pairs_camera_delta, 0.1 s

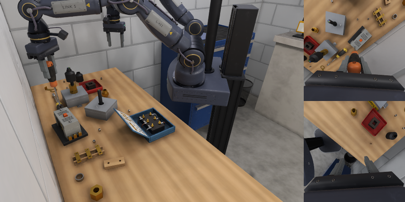R -201 -318 1158, 0 84 54, -98 -10 16, 62. L -381 -106 775, 0 84 54, -21 52 -83, 32. Base. Camera 1425, 0 -85 -53

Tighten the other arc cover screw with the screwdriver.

R: position x=+0 y=+0 z=+0 rotation rx=+0.0 ry=-0.1 rz=-0.1 | L: position x=-1 y=+1 z=-1 rotation rx=+0.1 ry=-23.2 rz=-14.7 grip=-32 | base forward=+0 left=+0 turn_left=+0.0
